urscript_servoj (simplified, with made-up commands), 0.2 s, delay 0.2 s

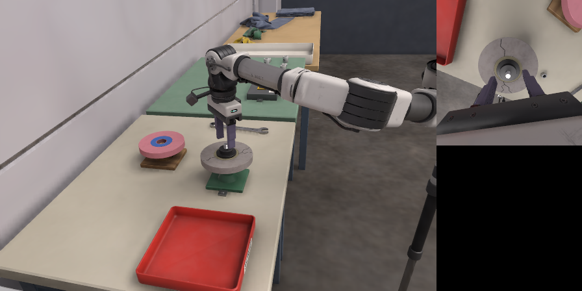R joints -45 107 87 85 73 93 -74, 803 11 1002, 1 0 -100, 55 -83 1, 55. Torso joints 599. Base. Camera 699 854 1467, 13 -86 -50, -99 -11 -7
servoj([-0.7909, 1.8753, 1.5242, 1.4837, 1.2796, 1.6310, -1.2936])
rq_move(127)
set_torso([0.599])
set_base([0.000, 0.000, 0.0000])

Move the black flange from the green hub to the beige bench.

servoj([-0.8015, 1.8383, 1.5530, 1.5109, 1.3109, 1.5939, -1.2659])
rq_move(220)
set_base([0.000, 0.000, 0.0001])
